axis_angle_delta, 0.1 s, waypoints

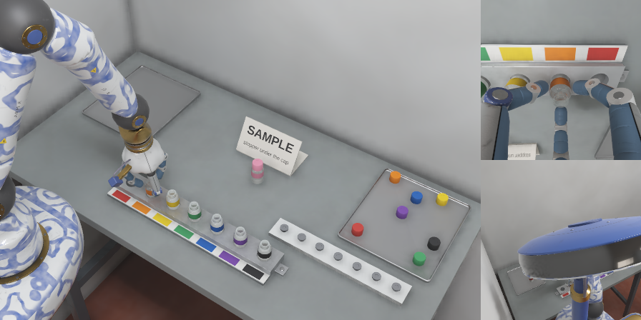R 392 -81 57, 13 4 -99, 49 87 10, 36, tips 0 -27 146, 23 13 146, -22 13 146. Base. Camera -286 -795 1134, 57 39 -72, 56 -83 0

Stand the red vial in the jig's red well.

position: 1.1 1.3 5.9; gripper: 4.1; thumb: 0.0 -0.1 0.0; index: 0.1 0.1 0.0; middle: -0.2 0.1 0.1
base: 0.0 0.0 0.0
